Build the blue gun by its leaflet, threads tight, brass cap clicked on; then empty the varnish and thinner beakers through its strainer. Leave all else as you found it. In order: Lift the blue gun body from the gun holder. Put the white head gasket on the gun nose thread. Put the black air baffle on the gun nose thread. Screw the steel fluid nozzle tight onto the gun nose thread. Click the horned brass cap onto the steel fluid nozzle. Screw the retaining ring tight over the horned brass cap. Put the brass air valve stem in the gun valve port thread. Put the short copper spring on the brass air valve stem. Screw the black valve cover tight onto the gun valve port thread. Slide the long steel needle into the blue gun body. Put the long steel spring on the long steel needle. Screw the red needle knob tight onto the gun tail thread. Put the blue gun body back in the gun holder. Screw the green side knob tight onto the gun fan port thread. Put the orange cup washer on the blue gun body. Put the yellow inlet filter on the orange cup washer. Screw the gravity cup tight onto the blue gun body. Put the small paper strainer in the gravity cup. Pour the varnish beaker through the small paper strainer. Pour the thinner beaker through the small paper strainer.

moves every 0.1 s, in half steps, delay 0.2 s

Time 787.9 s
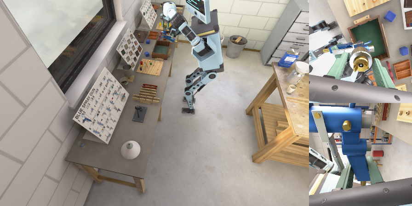C553 R549756661490507401477597509029e613784755 L531731672500600500414500551053e550672597

L502498499500406500500
L503498501502416499500e540466515
L501500502502448499500e542466516
L501498502500480500500
hold
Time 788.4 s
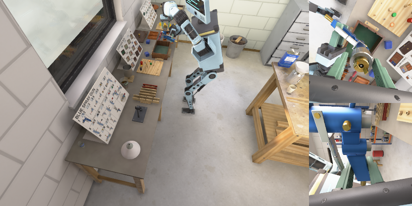C553 R549756661490506401477597509029e613784755 L531730672500600501401500485053e558665600

hold
L499500498500502500493
hold
L502500499500500500493
hold
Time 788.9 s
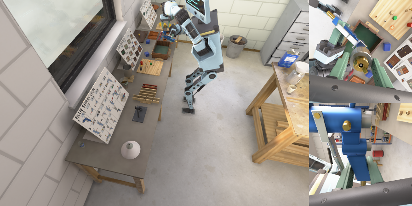C553 R549756661490507401477597509029e613784755 L531730672500600500401500483044e558665600

L500500500500500500493
hold
L500500500500506500500
L502502499500540500500e466526486
L502502499498580501500e447544480
L499502498498598501500
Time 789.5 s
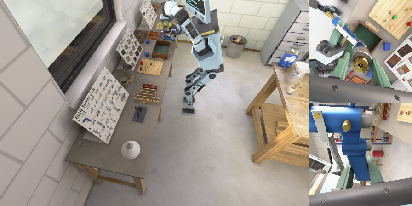C553 R549756661490506401477597509029e613784755 L531730672500600500400500496043e555667599

L499502498500602500500
L502502499500604500500e476526492
L502502499498604501500
L500502500498604501500e483524498
L499502498500604500500
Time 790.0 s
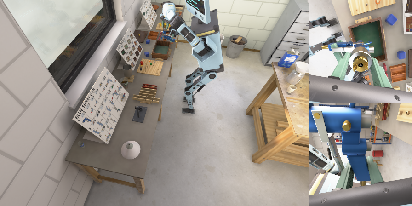C553 R549756661490507401477597509029e613784755 L531730672499600500439499579043e546676596

L499502498500604500500e481524499
L502502499498604501500
L502502499498604501500e486522503
L502504499498604501500e492514502
L500502500498604501500
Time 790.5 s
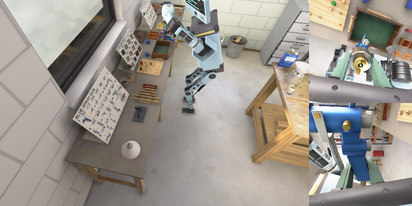C553 R549757661490506401477597508029e613784755 L531730672500600501532499595043e542682595

L502502499498604501500e491516505
L500502500498604501500
L502504499499604503500
L500504500499604503500e490520503
L500502500499604503500
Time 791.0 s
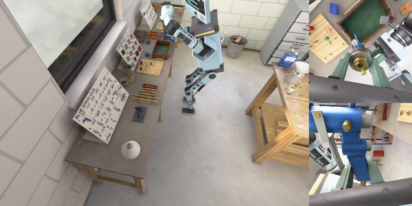C553 R549757661490506401477597509029e613784755 L531730672500600502596499526043e539687596

L502504499499604503500e493516504
L502504499499604503500
L500504500498604501500
L500502500498606501500e494518505
L502504499498604501500
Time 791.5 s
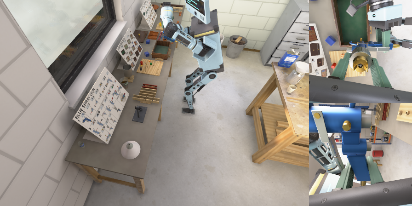C553 R549757660490507401477597509029e613784755 L531730672500600501569500427043e537693597

L502504499498604501500e500502500
L502506499500604500500e503492496
L502502499500604500500
L502502499498604501500e497510504
L502504499498604501500e499504503
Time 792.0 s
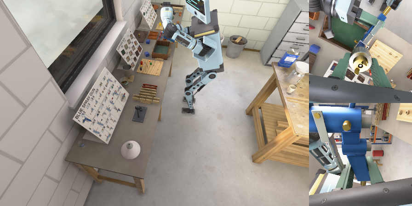C553 R549757660490507401477597509029e613784755 L531730672500600501487502401043e536694597

L502504499498604501500
L502504499498604501500e497510504
L502504499498604501500
L502502499498600501500
L502504499498566501500
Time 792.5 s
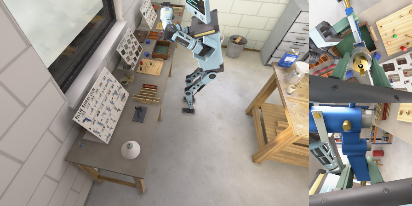C553 R549757660490507401477597509029e613784755 L531730672500600501407501464043e535696598

L502504499498524501500
hold
hold
L502504499498500501510
hold
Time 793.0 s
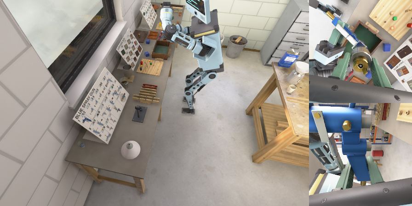C553 R549757660490507401477597509029e613784755 L531730672500600501401500483044e535698598

hold
hold
L500498500500480500500e503492496
L500498500500440500500
L500498500500410500500e507478492
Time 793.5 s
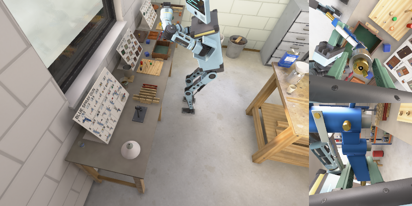C553 R549756661490506401477597509029e613784755 L531731672500600500404500472053e535698598

L500500500502402499500e512460489
L500498500502400499500
L500498500500400500500e509478495
L501500502500400500500
L501500502500400500500e510480493
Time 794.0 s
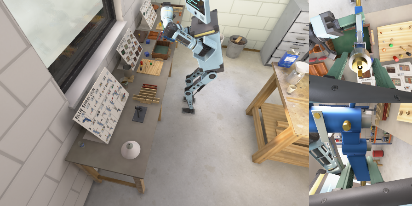C553 R549756661490507401477597509029e613784755 L531731672500600501457501410053e537691596

L500500500502400499500
L500498500500400500500
L502500499499400498500e512478501
L500500500500400500500
L500498500502400499500
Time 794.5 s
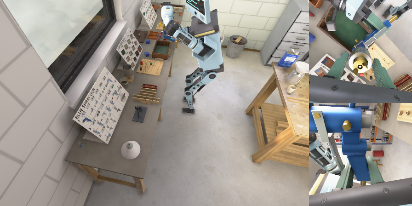C553 R549756661490507401477597509029e613784755 L531731672500600500547500412053e540685596

L502498499502400499500
L500498500500400500500
L500500500499400498500e513480500
L501500502501400497500
L500498500502400499500e516476501
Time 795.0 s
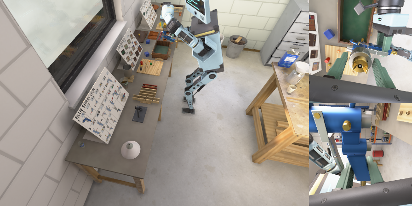C553 R549756661490507401477597509029e613784755 L531731672500600501600500496053e543681595

L500500500500400500500
L500498500500400500500e520476503
L500498500502400499500
L502500499502400499500e509488500
L502500499500402500500e500500500
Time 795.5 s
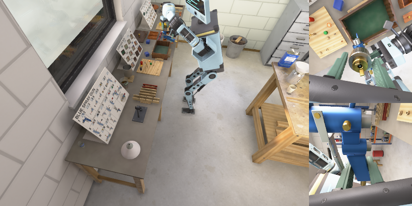C553 R549756661490506401477597509029e613784755 L531731672500600501561499579053e547675596

L500500500499400498500
L498500501501418497500e496504500
L500500500502458499500
hold
hold
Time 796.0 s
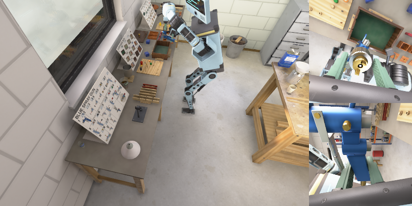C553 R549756661490507401477597509029e613784755 L531731672500600501501499600053e547675596

hold
hold
L500500500500500500493
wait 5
L500500500500500500493
hold
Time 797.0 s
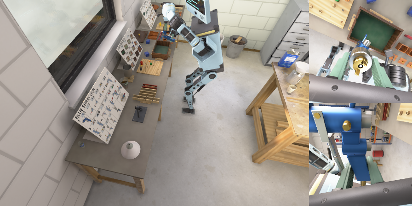C553 R549756661490507401477597509029e613784755 L531731672500600501500499600046e547675596

L500500500500504500500
L502500499498540501500
L502500499498582501493
L499500498498600501504e482526496
L499500498500604500500
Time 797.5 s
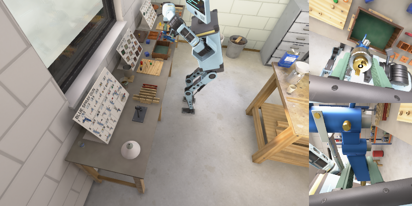C553 R549756661490506401477597508029e614784755 L531731672500600501531499595044e545677596

L499500498498606501500e486522498
L500500500499606503500
L500502500499606503500e488520502
L502502499498606501500
L502502499498604501500e490520503
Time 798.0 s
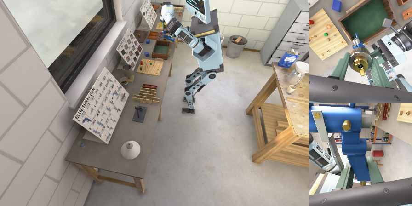C553 R549756661490507401477597509029e613784755 L531731672500600501596500526044e541684595

L500502500498604501500
L500502500498606501500e491520505
L502500499500606500500
L502502499500606500500e492518502
L502502499500606500500
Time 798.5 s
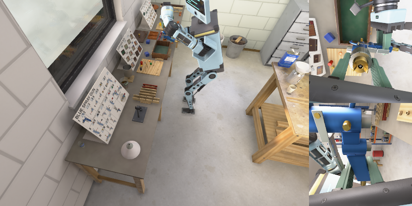C553 R549756661490507401477597509029e613784755 L531731672500600501575501434044e538690596

L502502499498606501500e494518505
L502502499498606501500
L502502499500606500500e494516501
L502500499500602500500e502494499
L502500499500568500500
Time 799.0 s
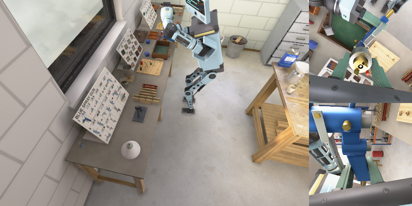C553 R549756660490507401477597509029e613784755 L531731672500600501486501401044e536694597

L501502497
L499500498498506501500
Le503494501
hold
hold
